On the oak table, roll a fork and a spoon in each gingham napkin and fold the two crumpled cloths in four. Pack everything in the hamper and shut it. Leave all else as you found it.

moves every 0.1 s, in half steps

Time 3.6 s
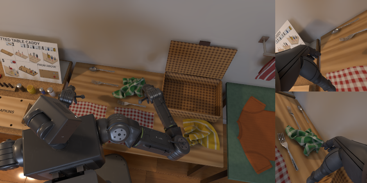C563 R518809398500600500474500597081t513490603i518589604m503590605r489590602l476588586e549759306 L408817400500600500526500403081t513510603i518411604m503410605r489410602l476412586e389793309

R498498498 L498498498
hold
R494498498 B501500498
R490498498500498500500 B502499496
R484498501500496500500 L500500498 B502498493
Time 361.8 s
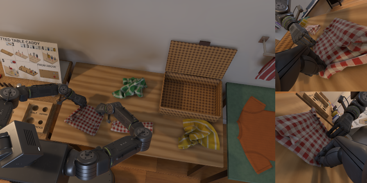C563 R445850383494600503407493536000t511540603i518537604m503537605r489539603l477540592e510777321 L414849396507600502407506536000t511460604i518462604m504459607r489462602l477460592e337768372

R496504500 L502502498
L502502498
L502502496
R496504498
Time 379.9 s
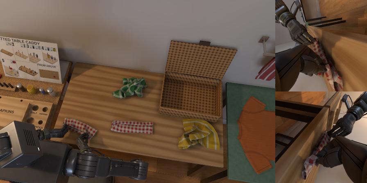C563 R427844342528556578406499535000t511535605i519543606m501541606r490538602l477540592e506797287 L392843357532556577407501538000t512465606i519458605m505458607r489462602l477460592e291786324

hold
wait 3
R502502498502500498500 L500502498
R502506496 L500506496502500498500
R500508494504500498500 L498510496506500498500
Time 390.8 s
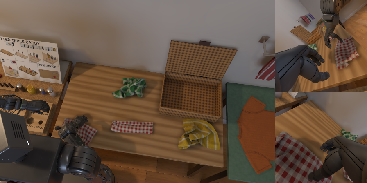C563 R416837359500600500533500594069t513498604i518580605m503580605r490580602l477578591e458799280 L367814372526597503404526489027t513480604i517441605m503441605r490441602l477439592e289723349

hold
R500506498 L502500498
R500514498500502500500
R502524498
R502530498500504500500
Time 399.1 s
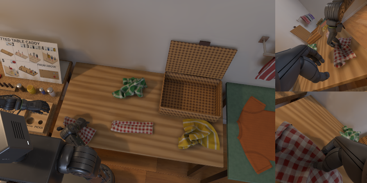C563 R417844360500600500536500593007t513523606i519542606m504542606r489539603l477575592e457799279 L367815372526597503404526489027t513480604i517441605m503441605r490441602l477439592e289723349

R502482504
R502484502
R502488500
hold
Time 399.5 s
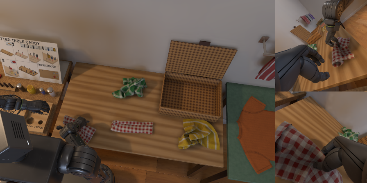C563 R417842361500600500536500593007t513523606i519542606m504542606r489539603l477575592e457799280 L367815372526597503404526489027t513480604i517441605m503441605r490441602l477439592e289723349

hold
hold
hold
R502492502504500498500
R504486506508500498500
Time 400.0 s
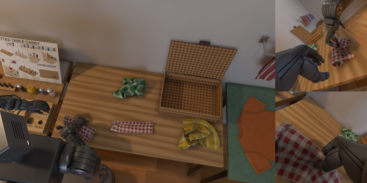C563 R417841361500600500536500593007t513523606i519542606m504542606r489539603l477575592e457799280 L367815372526597503404526489027t513480604i517441605m503441605r490441602l477439592e289723349

R507476512512498495500e510500508
R507472514516496495500e514498507
R509470518518496493500
R509470518518496493500
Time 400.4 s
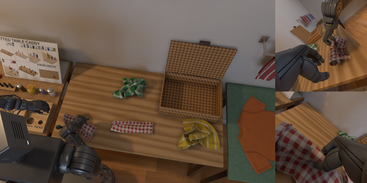C563 R418838364503600507535492593007t513523606i519542606m504542606r489539603l477575592e458798281 L367815372526597503404526489027t513480604i517441605m503441605r490441602l477439592e289723349

R509470520520496493500
R507472518520496495500
R509478518522496493500
R509482518522498493500
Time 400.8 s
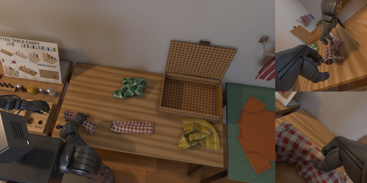C563 R419833367506598518532481593007t513523606i519542605m504542606r489539603l477575592e460798281 L367815372526597503404526489027t513480604i517441605m503441605r490441602l477439592e289723349

R509486518524498493500
R509486518524498493500
R507486516524498493500
R507486516524496493500
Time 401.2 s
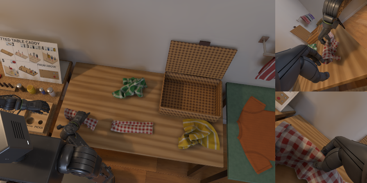C563 R420831371510595530530468590006t513523606i519542605m504542606r489539603l477575592e462798281 L367815372526597503404526489027t513480604i517441605m503441605r490441602l477439592e289723349

R507488516522496493500
R507490516522496493500
R507492512518498495500
R504492510514498497500
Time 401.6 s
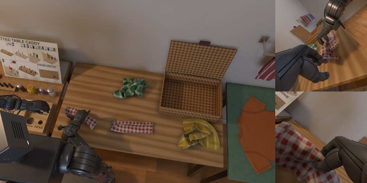C563 R421829374513590541527457586006t513523606i519542605m504542606r489540603l477575592e463798281 L367815372526597503404526489027t513480604i517441605m503441605r490441602l477439592e289723349

hold
R502496502506500500500
hold
hold
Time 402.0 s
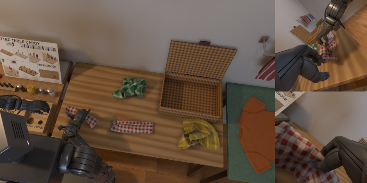C563 R421829375514588545526453584006t513523606i519542605m504542606r489540603l477575592e463798282 L367815372526597503404526489027t513480604i517441605m503441605r490441602l477439592e289723349

R502498498500500500500
hold
hold
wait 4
R502498500508500498500
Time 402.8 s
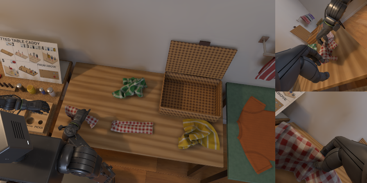C563 R421829375514588545526453584006t513523606i519542605m504542606r489540603l477575592e463798282 L367815372526597503404526489027t513480604i517441605m503441605r490441602l477439592e289723349

R502496502514500495500
R504496504524500493500
R504494504530500493500e510500506
R504494506536498490500
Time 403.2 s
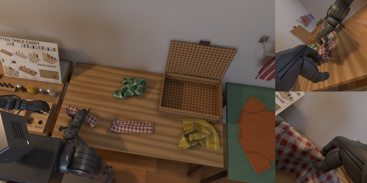C563 R422828376517583553525444579006t513523606i519541605m504542606r489540603l477575592e464798282 L367815372526597503404526489027t513480604i517441605m503441605r490441602l477439592e289723349

R504492506538498490500
R504494506538498490500t500515495
R502496504536498490500t501513496
R502498504536498488500
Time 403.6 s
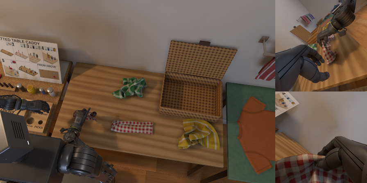C563 R422827378521569569520428566000t512529604i518539605m504539605r490539602l477575592e465798283 L367815372526597503404526489027t513480604i517441605m503441605r490441602l477439592e289723349

R502500500536498488500t502514495i498493497m500496498e492500510
R499510488526498493500e484502493
R495520474
R490528462
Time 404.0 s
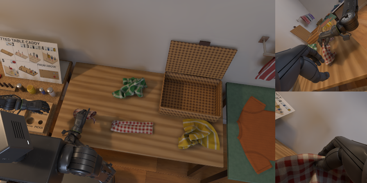C563 R422828377523557579516418555000t512529604i517540605m504539605r490539602l477575592e464798283 L367815372526597503404526489027t513480604i517441605m503441605r490441602l477439592e289723349

R490530458
R490532458496500502500
R490532458490500502500
R490530462484500505500
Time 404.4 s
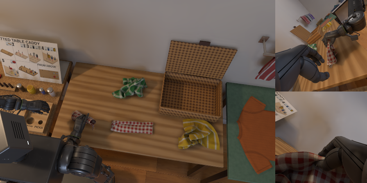C563 R420833371523558578516418555000t512529604i517540605m504539605r490538602l477575592e462798280 L367815372526597503404526489027t513480604i517441605m503441605r490441602l477439592e289723349

R492528464482500505500
R495522470482500505500
R495518476486500505500
R497512484490500502500
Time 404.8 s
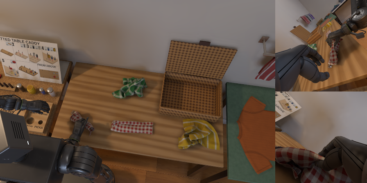C563 R419837366521565573518424563000t512529604i517540605m504539605r490538602l477575592e461798277 L367815372526597503404526489027t513480604i517441605m503441605r490441602l477439592e289723349

hold
hold
hold
R502498498
